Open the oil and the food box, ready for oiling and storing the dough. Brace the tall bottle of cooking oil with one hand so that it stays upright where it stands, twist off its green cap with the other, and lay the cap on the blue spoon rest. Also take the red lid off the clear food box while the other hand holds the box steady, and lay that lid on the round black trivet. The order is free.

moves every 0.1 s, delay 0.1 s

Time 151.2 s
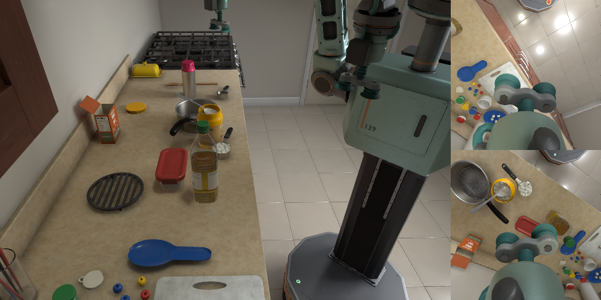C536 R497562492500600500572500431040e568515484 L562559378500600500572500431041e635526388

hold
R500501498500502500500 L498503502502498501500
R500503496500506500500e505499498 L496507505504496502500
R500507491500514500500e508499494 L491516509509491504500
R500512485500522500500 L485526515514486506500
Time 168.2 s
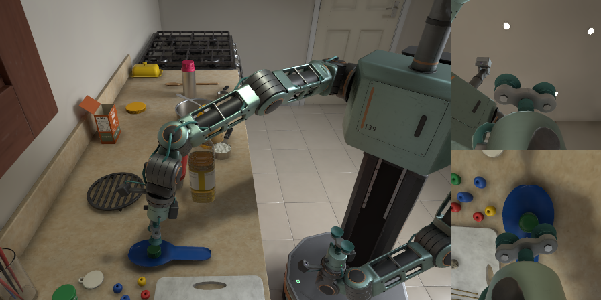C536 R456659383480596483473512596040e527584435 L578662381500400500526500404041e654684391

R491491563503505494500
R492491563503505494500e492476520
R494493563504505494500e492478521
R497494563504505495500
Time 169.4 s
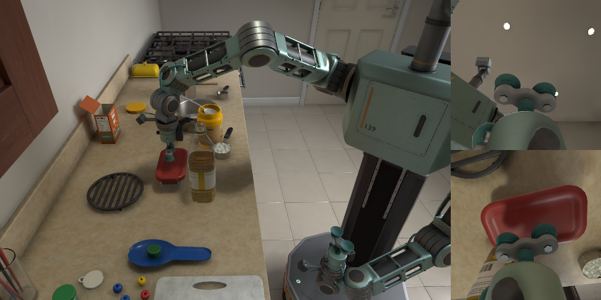C536 R457653460498600498496502600040e522561454 L578661381500400500526500403041e654684391

R502500510501501499500
hold
hold
R500504499500500500460
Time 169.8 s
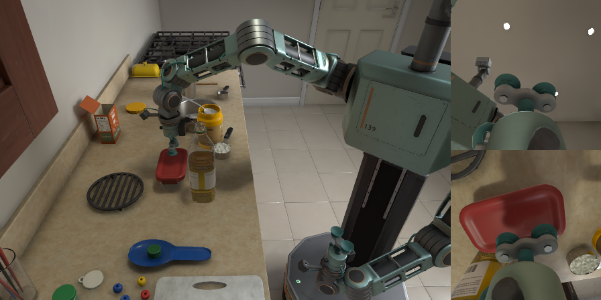C536 R458653466500600500498500600040e521561455 L578662381500400500526500404041e654684391

R500510499
R501516499
R501520499
R501518499
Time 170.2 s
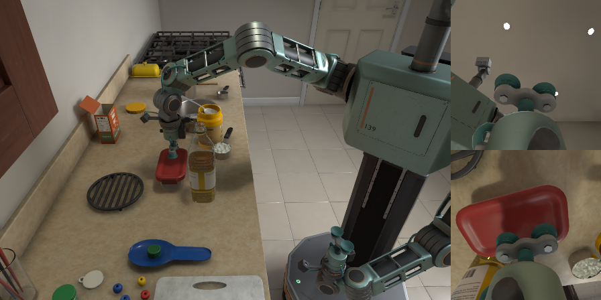C536 R458657465500600500498500600000e520563455 L578661381500400500526500403041e654684392

R500513499
R500509500
R500507500500501500500
R500504500
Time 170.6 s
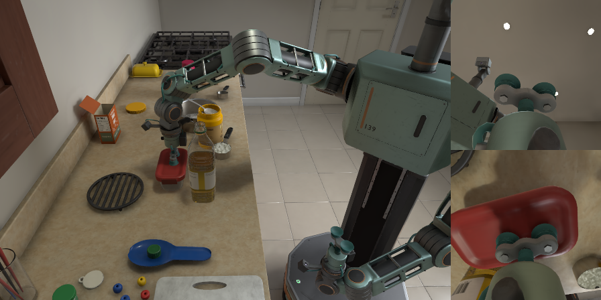C536 R458663465500600500498500600000e519567454 L578662381500400500526500403041e654684392

hold
hold
hold
Re500492507
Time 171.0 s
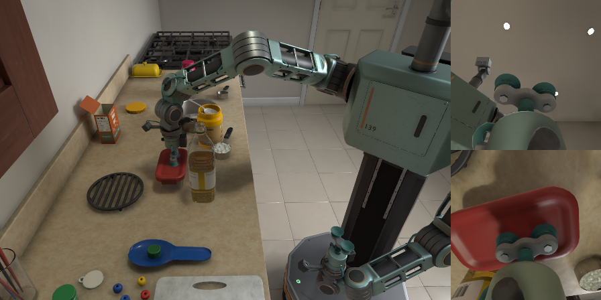C536 R458664465500600500499500600000e519567454 L578661381500400500526500403041e654684392

Re499485515
Re498484518
Re498485519
R500499500e498486519
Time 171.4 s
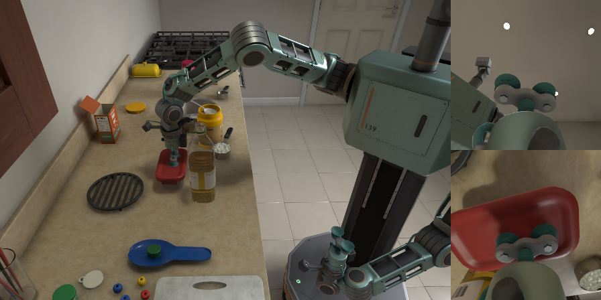C536 R458664465500600500499500600000e518563459 L578661381500400500526500404041e654684391

R500493500e501487513
R500484500e505486507
R500470500
R500459499
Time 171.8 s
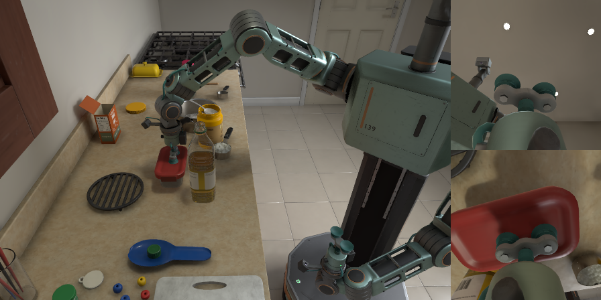C536 R458660465500600500499500600000e518557464 L578662381500400500526500403041e654684391

R499454495
R497458488500499500500
R493468473
R489481458500498500500
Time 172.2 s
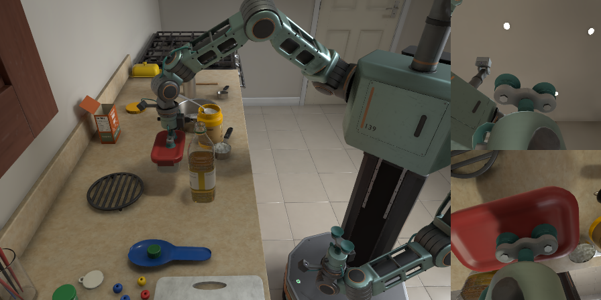C536 R457641461500600500498500600000e524548466 L578661381500400500526500403041e654684391

R487494447500498500500
R486503442500498500500
R486506441500498500500
R486507441499498500500
